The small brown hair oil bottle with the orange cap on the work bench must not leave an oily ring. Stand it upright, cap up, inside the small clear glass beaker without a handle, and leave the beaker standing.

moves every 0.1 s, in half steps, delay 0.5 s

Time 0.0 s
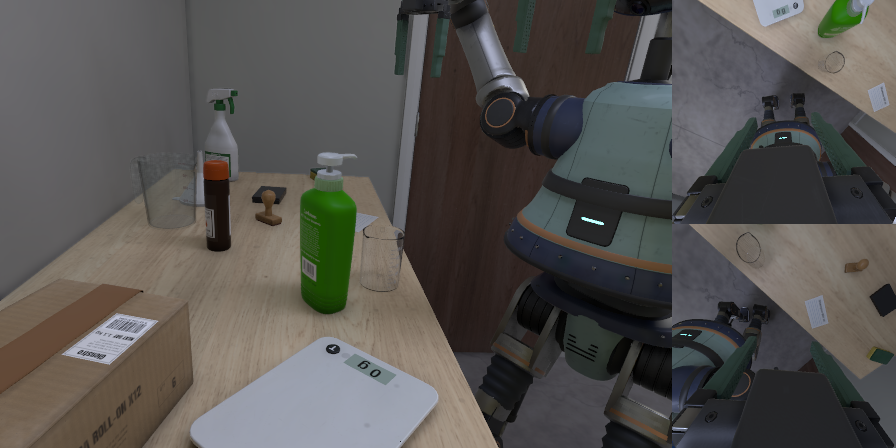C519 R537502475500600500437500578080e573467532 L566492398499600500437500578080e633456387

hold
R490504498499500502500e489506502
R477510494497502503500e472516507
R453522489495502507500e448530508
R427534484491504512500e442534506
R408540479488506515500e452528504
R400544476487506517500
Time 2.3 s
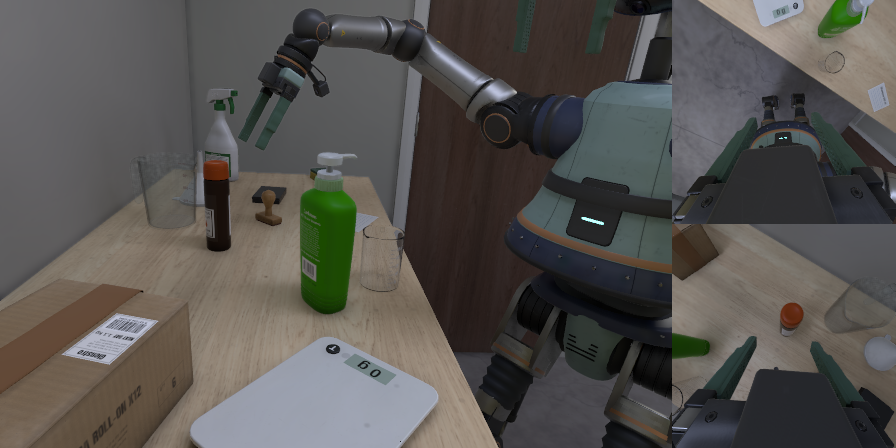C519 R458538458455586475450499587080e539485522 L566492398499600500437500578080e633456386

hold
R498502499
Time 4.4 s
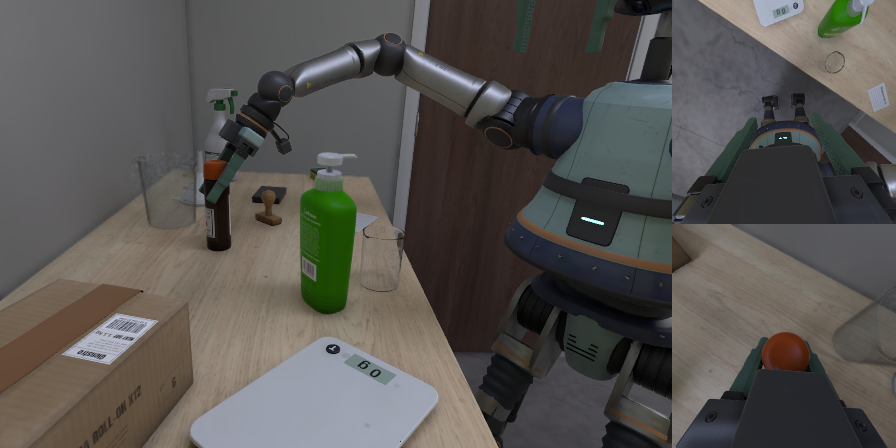C519 R441561451450582473451499587046e527493509 L566493398499600500437500578080e633456386

R579440470
R592462466
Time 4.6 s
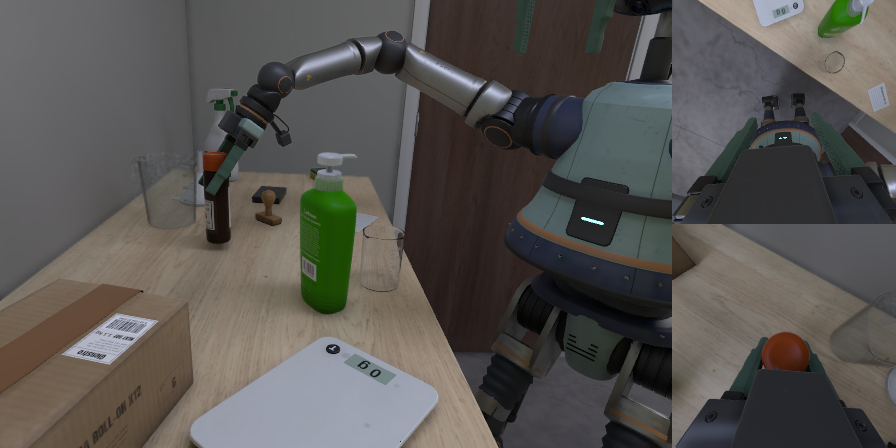C519 R441555451449582472451499587046e528492509 L566493398499600500437500578080e633456386

R597478463
R601492463499500497500
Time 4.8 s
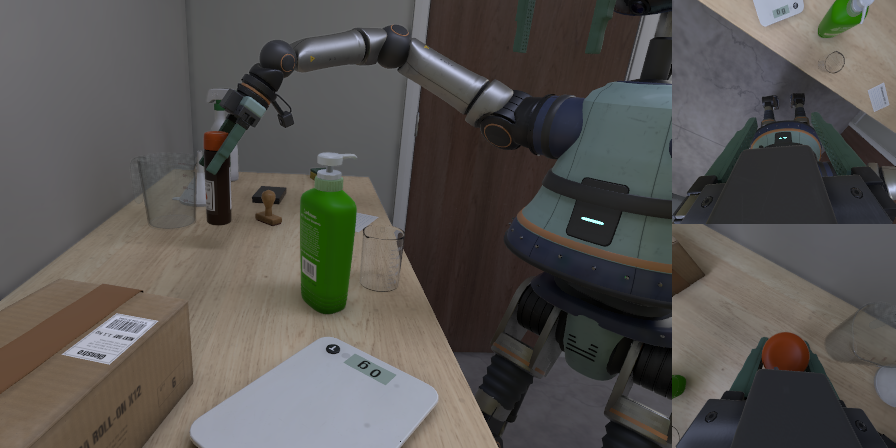C519 R443545450449581472451499587045e530488510 L566493398499600500437500578080e633456386

R601496463
R601500463501500498500e525476501
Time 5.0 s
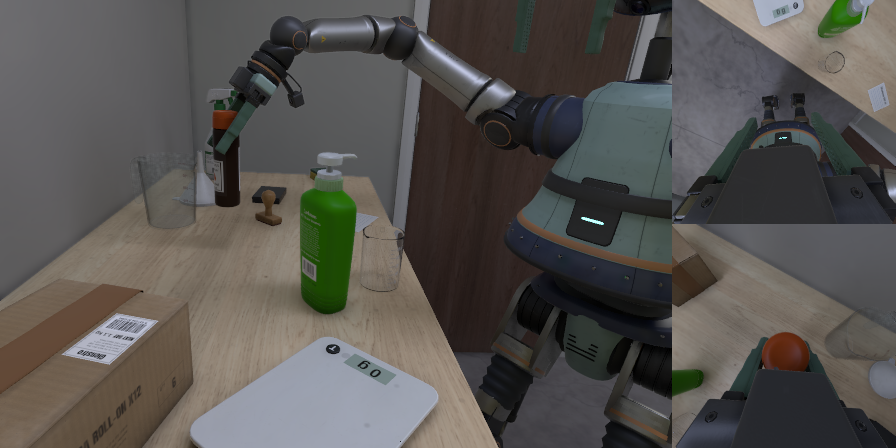C519 R449536448449581472451499587045e533484512 L566493398499600500437500578080e633456386

R601500463e517486500
R601500463e507494498
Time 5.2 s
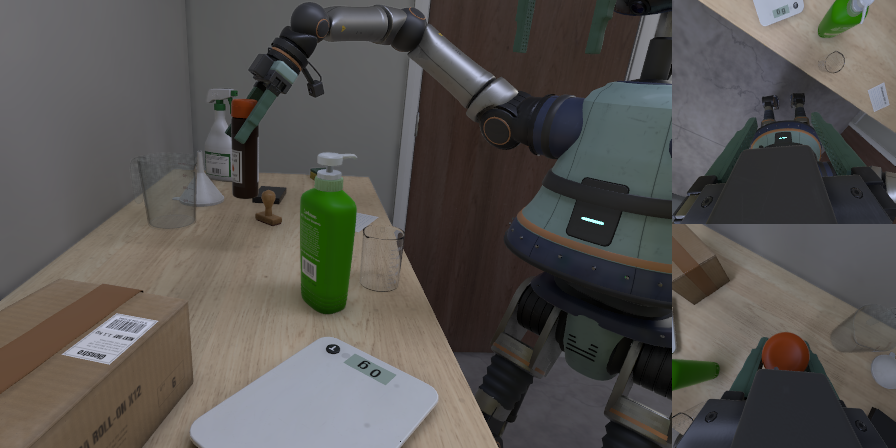C519 R458531444449581472451499587045e538479513 L566493398499600500437500578080e633456386

R601500463e500496494
R599500464e499492487
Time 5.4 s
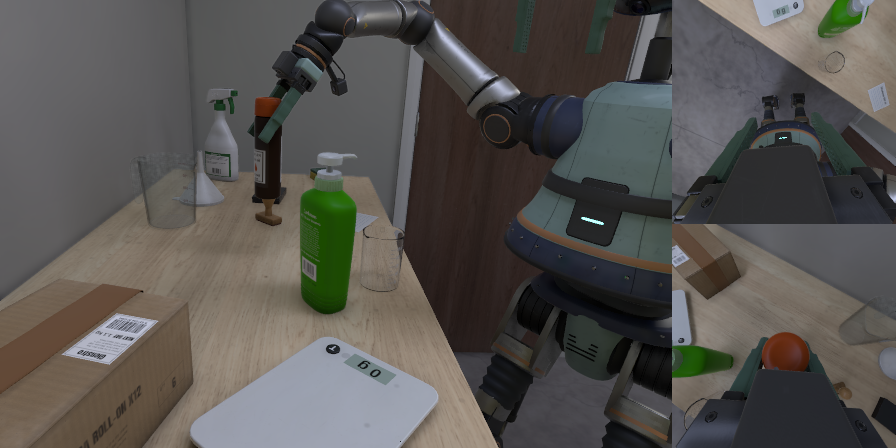C519 R469530440449581472451499587045e541476515 L566493398499600500437500578080e633456386

R594500464e495494479
R577500471e491500479
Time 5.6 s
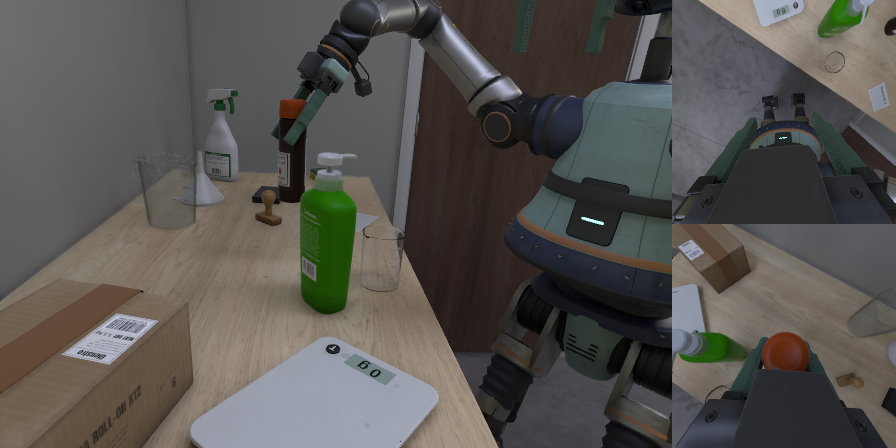C519 R480530436449581472451499587045e545473515 L566493398499600500437500578080e633456386

R554502481e489502483
R529500490e493500489
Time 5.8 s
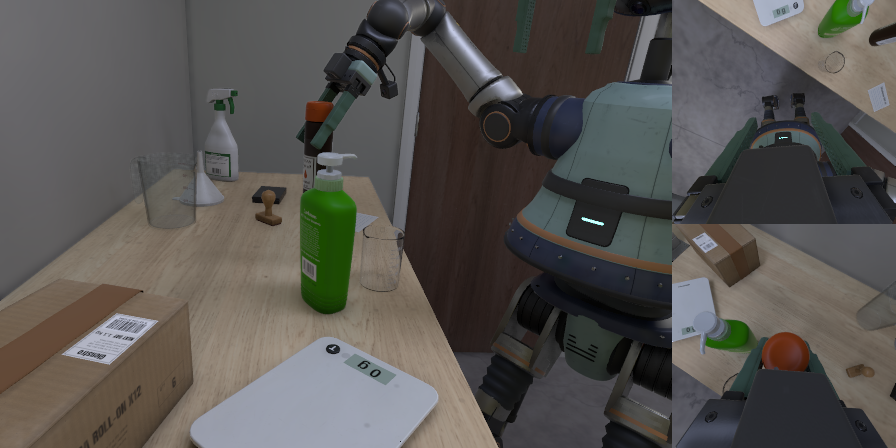C519 R491530431449581472451499587045e546472515 L566492398499600500437500578080e633456387

R513498494
R506498496
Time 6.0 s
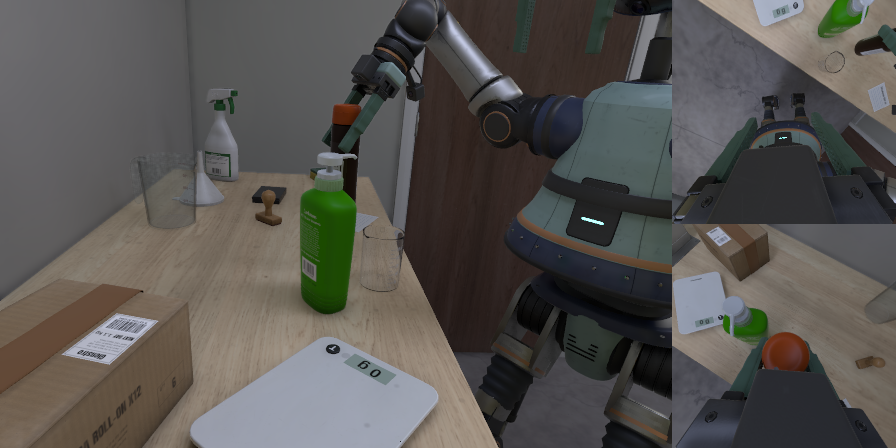C519 R502530427449581472451499587045e546471513 L566493398499600500437500578080e633456386

hold
R500500500
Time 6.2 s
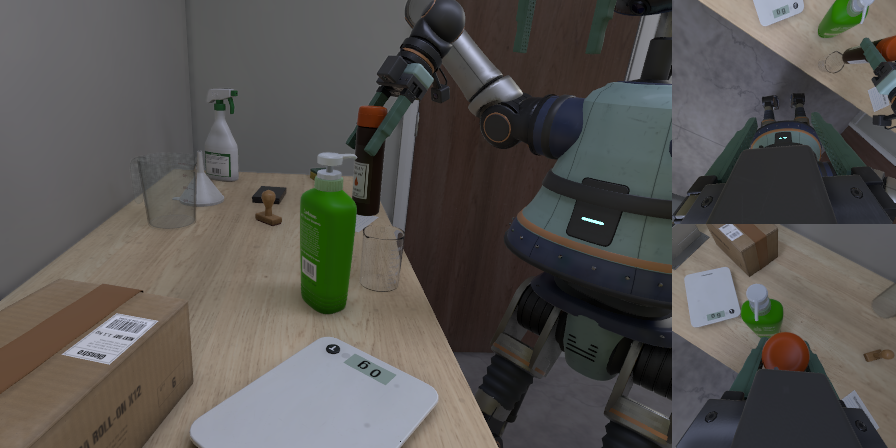C519 R511530424449581472452499587045e545470511 L566493398499600500437499578080e633456386

hold
hold
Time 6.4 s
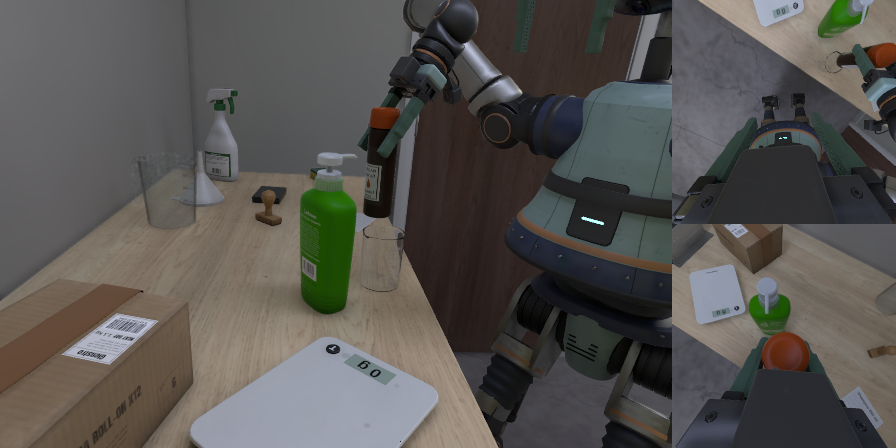C519 R514530422449581472452500587045e544470510 L566493398499600500437500578080e633456386

R505506498
R511514493e490506492
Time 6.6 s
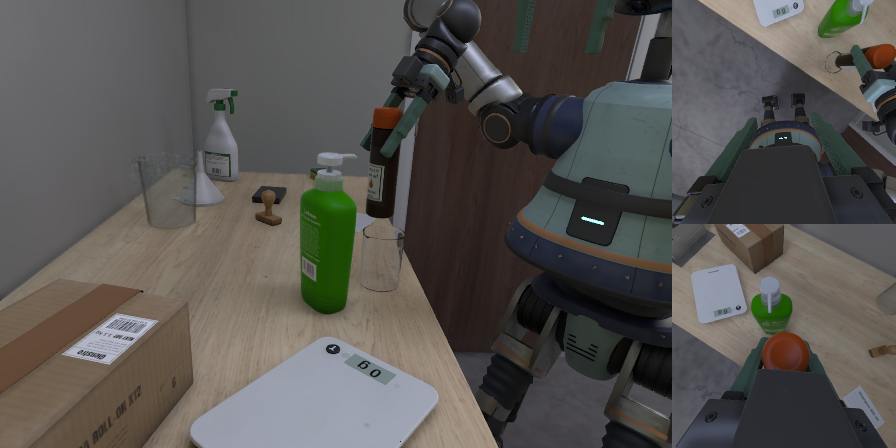C519 R515530422449581472451500587045e544470510 L566493398499600500437500578080e633456386

R511530493e479516488
R508544496e479516488
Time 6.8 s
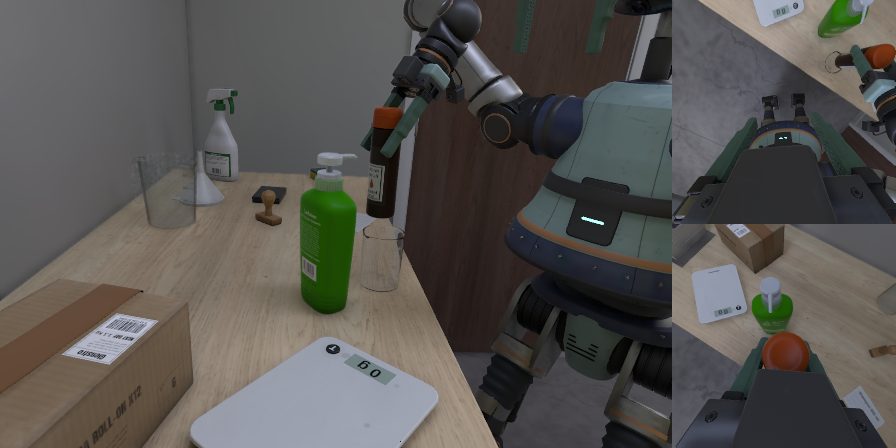C519 R515530422449581472451500587045e544470509 L566493398499600500437500578080e633456386

R504562500e480512484
R503574499e471522481
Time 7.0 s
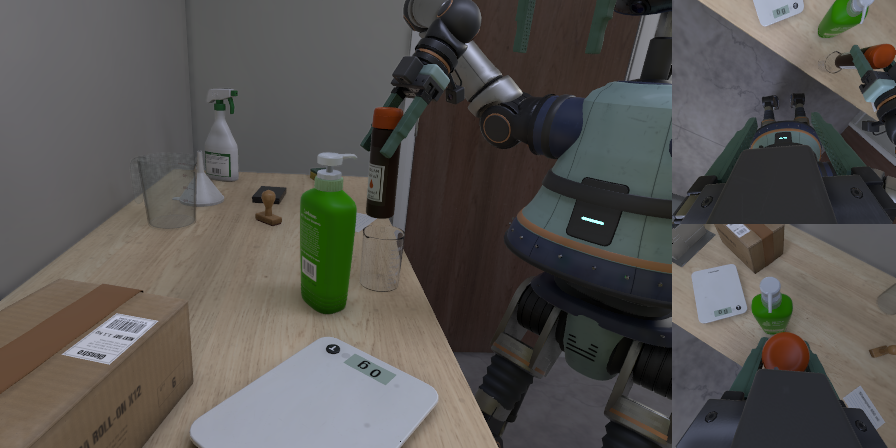C519 R515530422449581472451500587045e544470510 L566492398499600500437500578080e633456386

R502580501e463534478
R502574501501500498500e468532477
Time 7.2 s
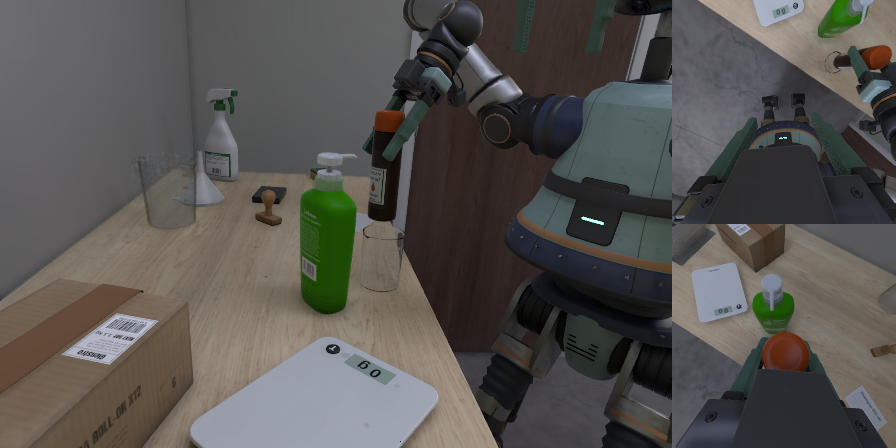C519 R516532421449581472451500587045e543470509 L566492398499600500437499578080e633456386

R502558501
R502544501
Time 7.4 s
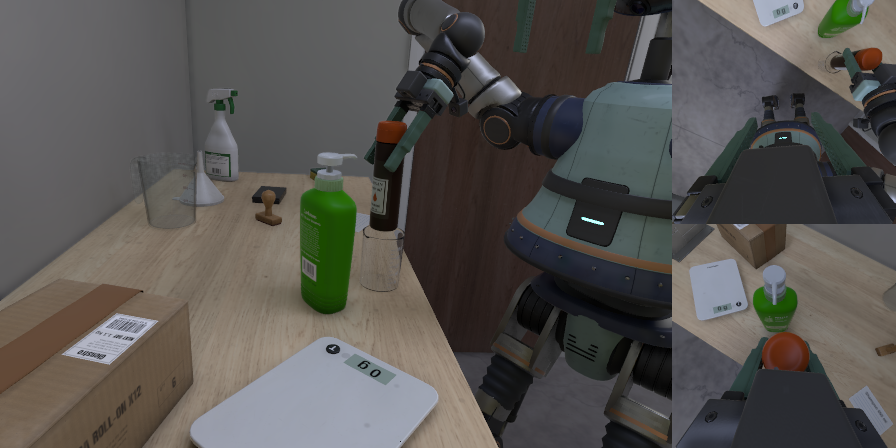C519 R517537421449581472451500587045e541472507 L566492398499600500437500578080e633456386

R500526500
R500514500
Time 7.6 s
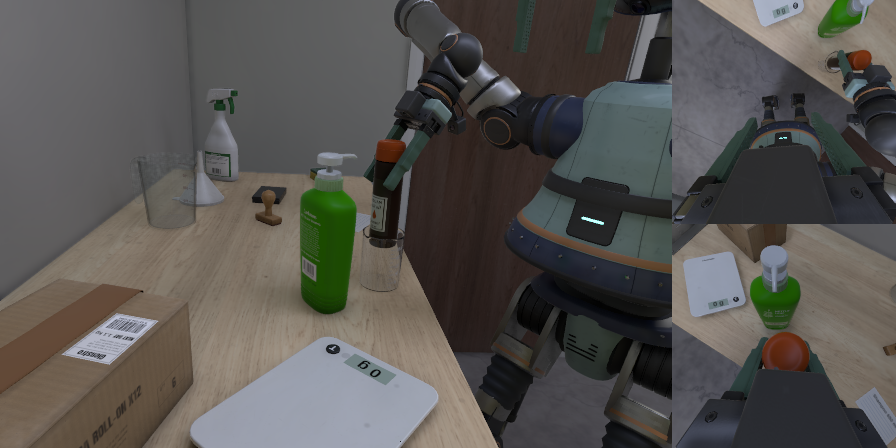C519 R517545421449581472451500587045e538474505 L566492398499600500437500578080e633456386

hold
hold
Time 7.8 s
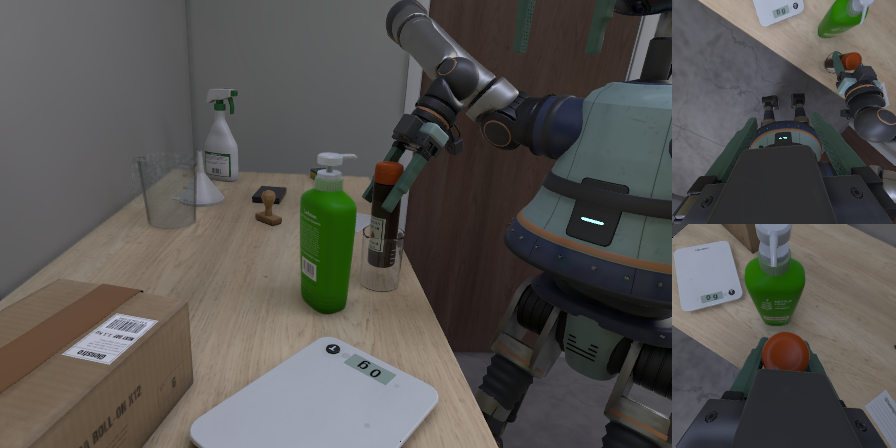C519 R517553420449581472451500587045e534478503 L566493398499600500437500578080e633456386

hold
R499502502500500500511
